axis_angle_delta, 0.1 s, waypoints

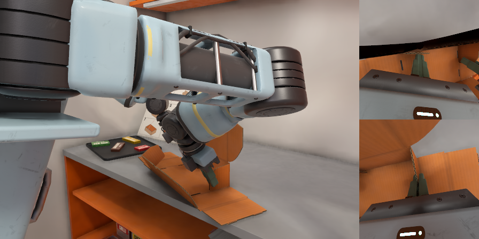R 537 -74 32, 47 -12 -87, -25 -97 0, 2. L 619 91 49, 31 -44 -84, -58 -79 20, 0. Base. Camera -49 -559 361, 67 71 -20, 73 -69 -1

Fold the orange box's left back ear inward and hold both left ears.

right position: -0.1 0.0 -0.8; rotation: 0.00 0.95 0.31 1.7; gripper: 0.0
left position: -1.0 1.0 1.3; rotation: -0.95 0.12 -0.29 0.9; gripper: 1.0
base: 0.0 0.0 0.0
